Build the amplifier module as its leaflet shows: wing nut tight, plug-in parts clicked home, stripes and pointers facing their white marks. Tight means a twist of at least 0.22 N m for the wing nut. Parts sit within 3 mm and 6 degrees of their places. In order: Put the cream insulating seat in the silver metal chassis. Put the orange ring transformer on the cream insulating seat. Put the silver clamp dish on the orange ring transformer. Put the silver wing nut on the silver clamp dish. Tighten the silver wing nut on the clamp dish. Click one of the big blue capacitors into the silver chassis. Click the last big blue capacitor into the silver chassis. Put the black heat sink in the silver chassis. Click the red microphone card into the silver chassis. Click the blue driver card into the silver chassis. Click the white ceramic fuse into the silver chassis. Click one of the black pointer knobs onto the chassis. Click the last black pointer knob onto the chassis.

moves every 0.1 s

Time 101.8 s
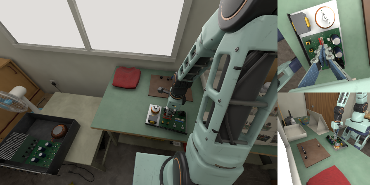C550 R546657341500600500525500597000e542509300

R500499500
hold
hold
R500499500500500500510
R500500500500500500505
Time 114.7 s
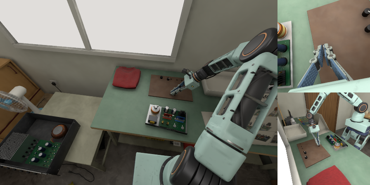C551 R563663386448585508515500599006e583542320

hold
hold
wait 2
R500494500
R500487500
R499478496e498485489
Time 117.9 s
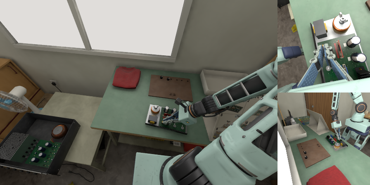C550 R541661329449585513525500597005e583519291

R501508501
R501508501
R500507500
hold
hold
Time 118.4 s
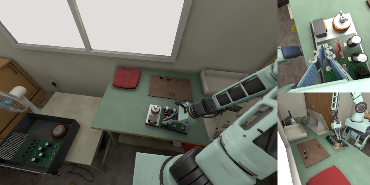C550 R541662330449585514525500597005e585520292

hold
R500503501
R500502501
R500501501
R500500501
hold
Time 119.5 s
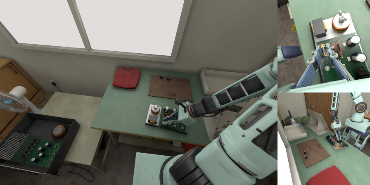C551 R542662330449585513525500597016e584520292

R499497499
R499491499
R500484501500500500519
R501478504
R503475514500500499500
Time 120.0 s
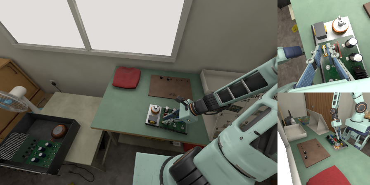C551 R542656330449585513525500597025e578514289

R506476529499500497500
R508481543498499495500
R510487553498499494500
R511492558499499493500
R512496560499499491500e490512529
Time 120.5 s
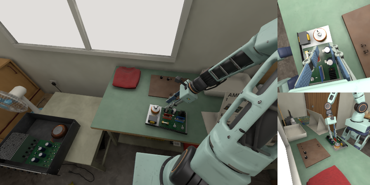C551 R546646353457590510524500597035e566512296

R512499562498499489500e488515534
R511503560498500489500
R511505561499500489500
R512506561499499489500
R512508560498499489500
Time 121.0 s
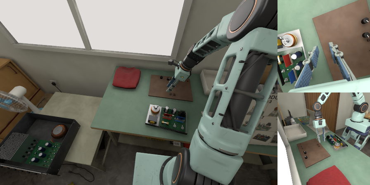C551 R553647386476597505522501598035e558523317

R513510560499499489500
R512512559499499489500
R511513554499499490500
R510513548500499491500
R508513538500500493500
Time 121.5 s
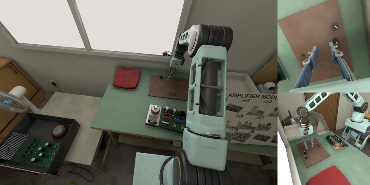C551 R559652416494600500520501598035e550547337

R506511527500500495500
R505510519501500496500
R503506510501500498500
R502502504
hold
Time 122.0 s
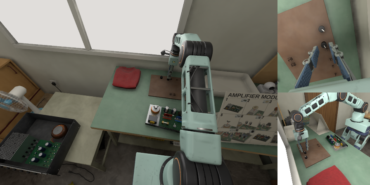C551 R561656425500600500520500598035e548559343

hold
hold
R500505501500501500500
R499510501500502500500
R499515500
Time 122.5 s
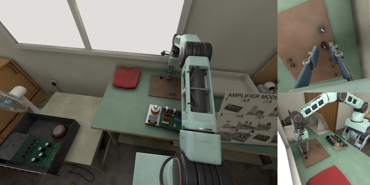C551 R561658426500600500522500598035e548560343

R500515500
R500513500
R500511500
R500506500
hold
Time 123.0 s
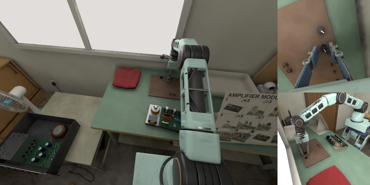C551 R561664425500600500522500598035e548564344

R500500500
R500500500500500500474
hold
hold
hold
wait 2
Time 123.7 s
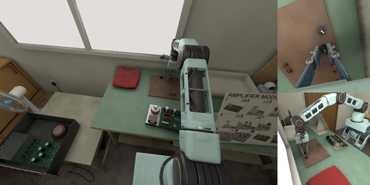C551 R561664425500600500522500598021e548564344

hold
hold
hold
hold
R500494500
R500487500
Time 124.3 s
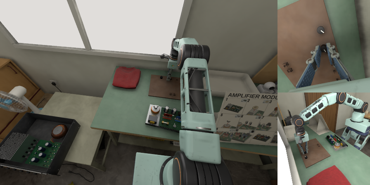C551 R561663425500600500522500598020e548563344

R500479497
R500473492500498500500
R499469480500494500500e502460483
R498470465499491500500e503449475
R497475451499487500500e502443467
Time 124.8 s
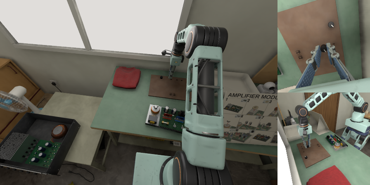C551 R560648414500600501512499599020e548546336

R496480441499483500500e502445462
R496488437498480500500e503453461
R496493437498478500500e504460461
R497496437498477500500
R496499435498477500500
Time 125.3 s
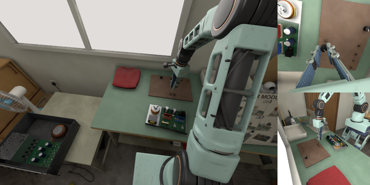C551 R558643381501600501473499596020e550520315

R496502436498477500500
R496504436498477500500
R497505438499477501500
R497507439499477501500
R496509441498479500500
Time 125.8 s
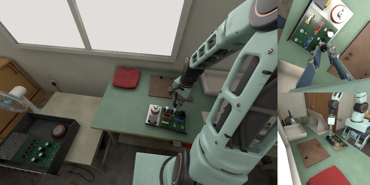C550 R556646346500600501435500576020e550507295

R496510446498481500500
R497510454499484500500
R498509464499487500500
R499507476499491500500
R499506485499495500500
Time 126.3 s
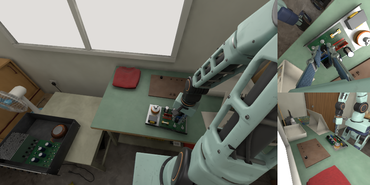C551 R555651326500600500418501557020e549504286

R500503493
hold
hold
hold
R500505500
R500511500500499500500
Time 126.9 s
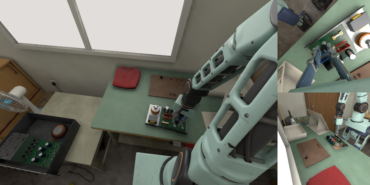C550 R555653325501600499418501557020e549504287

R499516500
R499517500
R500514499
R500510499
R500508500
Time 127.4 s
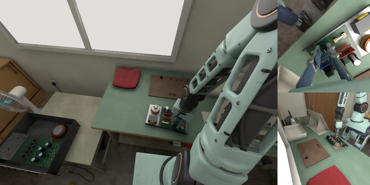C551 R555661325501600499417501556020e551508296

R500507500
R500507500
R500508500
R500510500
R500511500
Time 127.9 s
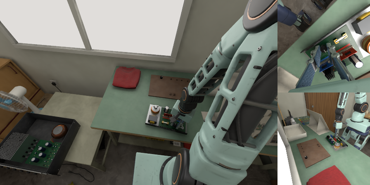C550 R555663325501600499417501556021e552510299

R500509500
R500507500
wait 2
R500503500
R500502500
R500500500
R500499500
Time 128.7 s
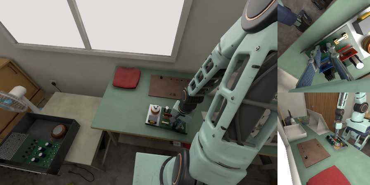C551 R555664325501600499417501556020e552510300

hold
hold
R500499500500500500510
hold
R500493500
R500486501
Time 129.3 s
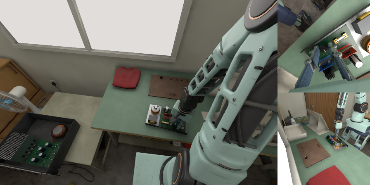C551 R555662325501600499418501557030e552509299

R500479503
R499475509500500500505
R498475525500499500500
R497480541e503501501
R497486555499498501500e507508517
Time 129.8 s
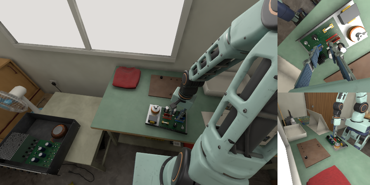C551 R554650338501600499417501556035e550505291

R497491561500497501500e507513528
R495495564501497500500e506517533
R495498564501497500500
R495500565501496500500
R495502566501496500500
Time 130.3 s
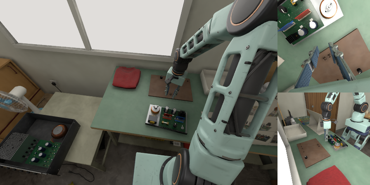C551 R551648373500600499413501550035e553516309

R496504564501496500500
R496505565501496500500
R496507565502496500500
R496509564502496500500
R497510561502497499500
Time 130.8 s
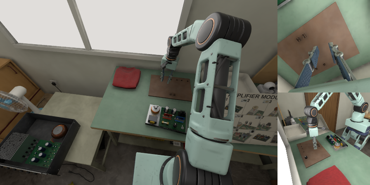C551 R549651408500600499410500543035e553537330

R497511557502497499500
R497510548502497500500
R498510538502498500500
R499508528
R499506517501499500500
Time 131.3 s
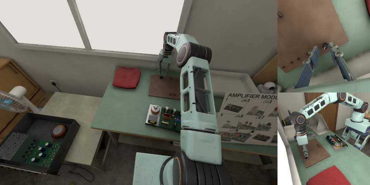C551 R548656429500600499408500540035e548562344

R500503509
R500501503
hold
hold
R500505500
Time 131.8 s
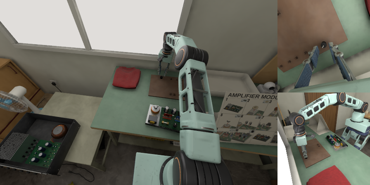C551 R548656430500600500408500540035e547566345

R500510500501501499500
R500514500
R500515500
R500514500
R500511500
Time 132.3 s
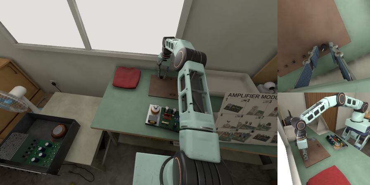C551 R548664430501600500409501541035e547569346

R500506501
R500502500
hold
R500499500500500500474
hold
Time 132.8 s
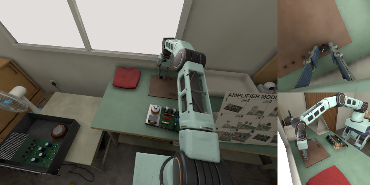C551 R548664430501600501409501541028e547569346

hold
hold
hold
hold
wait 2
R500494500
